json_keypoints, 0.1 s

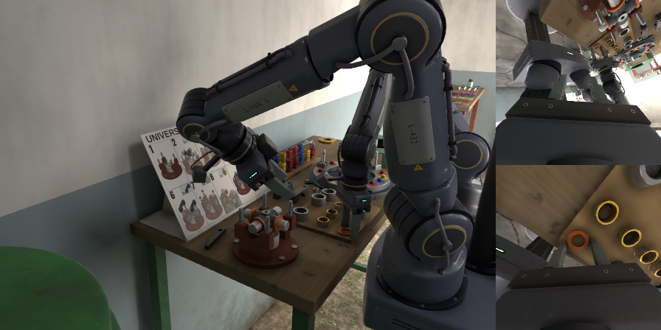R 275 -59 874, 0 0 -100, 71 -70 0, 48. L 312 244 1094, -32 -67 -67, 67 -66 33, 44. Base. Camera -25 840 1375, 54 -77 -34, -82 -58 1
{"right": {"points": [275.3, -58.9, 993.9, 251.1, -35.3, 873.9, 299.3, -82.7, 873.9]}, "left": {"points": [350.9, 323.7, 1174.9, 333.9, 222.5, 1104.9, 290.7, 264.9, 1083.7]}, "base": [0.0, 0.0, 0.000]}

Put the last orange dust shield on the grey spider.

{"right": {"points": [275.4, -59.2, 993.5, 265.5, -49.3, 873.5, 285.2, -68.7, 873.5]}, "left": {"points": [351.0, 323.5, 1175.0, 334.0, 222.3, 1104.9, 290.8, 264.7, 1083.7]}, "base": [0.1, 0.1, 0.000]}
